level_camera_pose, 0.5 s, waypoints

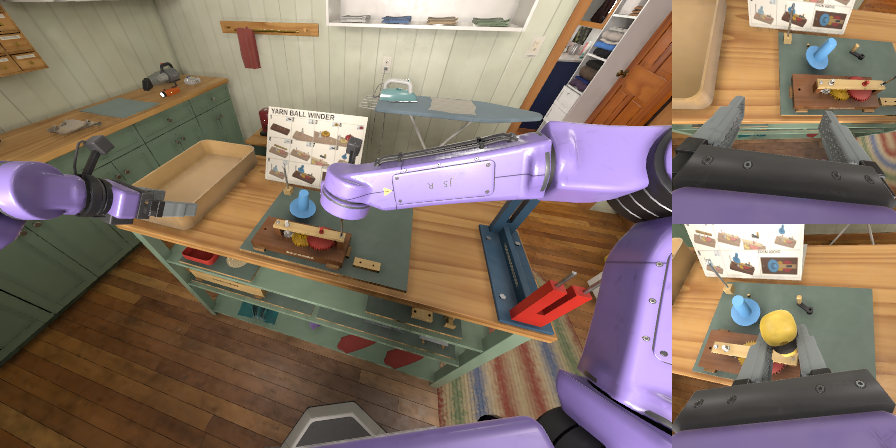R 17 345 433, -1 65 76, 100 0 2, 33. L -364 327 385, 31 67 67, 90 1 -43, 94. Base. Head -6 46. Camera 594, 0 72 70, 100 0 0
R504586358499565576600500502033 L409582346531567567590501457094 B500500500 E500500

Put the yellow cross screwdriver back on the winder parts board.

R504584358494566575600499508000 B499500500
